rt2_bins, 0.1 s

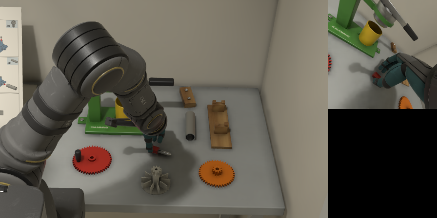R 361 -243 30, 0 0 -100, 94 -34 0, 27, tips 13 20 104, 18 59 105, 4 59 105. Base. Camera -568 -226 911, 77 -3 -64, -1 -100 4

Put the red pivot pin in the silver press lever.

0 128 128 124 128 128 128 170 128 128 128 128 128 128 128 128 128 128 128 128
